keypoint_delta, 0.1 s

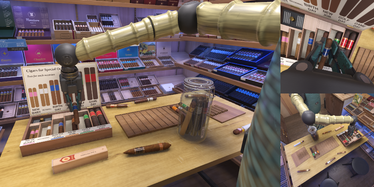R -285 322 691, -9 97 23, 92 -1 39, 20. Base. Camera 1189, 0 36 93, 100 -1 0

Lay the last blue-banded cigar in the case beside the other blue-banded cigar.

R454499481500498507491499504 B500500500
